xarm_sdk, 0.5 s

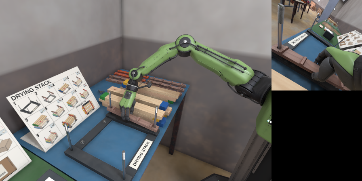R 524 -460 55, -2 0 -100, 81 58 -2, 26, tips 15 25 124, 24 66 126, 7 67 124, -10 43 56. Base. Camera 807 172 609, -39 -78 -50, -90 44 3
arm.set_servo_cartesian([523.6, -460.5, 54.7, -179.0, -0.7, 125.5])
arm.set_gripper_position(231)
arm.move_thumb(14.7, 25.5, 124.2)
arm.move_index(23.8, 66.3, 125.6)
arm.move_middle(6.6, 66.8, 124.3)
arm.move_ring(-10.0, 43.1, 56.1)
base.move(0.0, 0.0, 0.0)

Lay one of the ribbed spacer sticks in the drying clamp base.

arm.set_servo_cartesian([523.8, -460.9, 35.4, -179.4, -1.1, 125.7])
arm.set_gripper_position(102)
arm.move_thumb(17.4, 45.5, 118.3)
arm.move_index(22.1, 53.6, 121.8)
arm.move_middle(6.0, 59.2, 121.8)
arm.move_ring(-9.9, 43.2, 56.1)
base.move(0.1, 0.0, 0.0)
